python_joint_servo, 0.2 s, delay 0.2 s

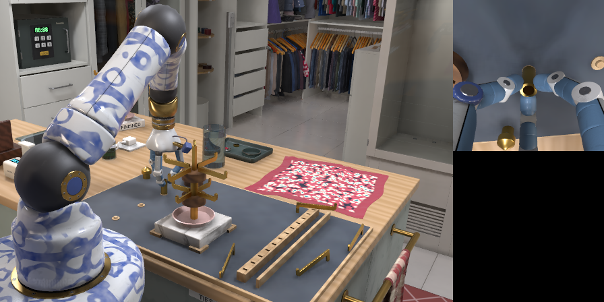R joints 3 47 36 90 -32 52 -97, 542 190 56, 1 1 -100, -78 62 0, 12, tips 0 -15 146, 13 7 146, -12 6 146. Torso joints 591. Base. Camera -376 -604 572, 79 51 -34, 55 -83 3
arm.servo_j([0.048, 0.826, 0.622, 1.577, -0.563, 0.913, -1.702])
arm.gripper.move(0.012)
arm.move_thumb(0.000, -0.015, 0.146)
arm.move_index(0.013, 0.007, 0.146)
arm.move_middle(-0.012, 0.006, 0.146)
torso.move(0.591)
base.move(0.000, 0.000, 0.000)

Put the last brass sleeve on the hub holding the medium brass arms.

arm.servo_j([0.131, 0.698, 0.682, 1.627, -0.498, 0.986, -1.761])
arm.gripper.move(0.000)
arm.move_thumb(0.000, -0.007, 0.142)
arm.move_index(0.002, 0.001, 0.140)
arm.move_middle(-0.002, 0.000, 0.140)
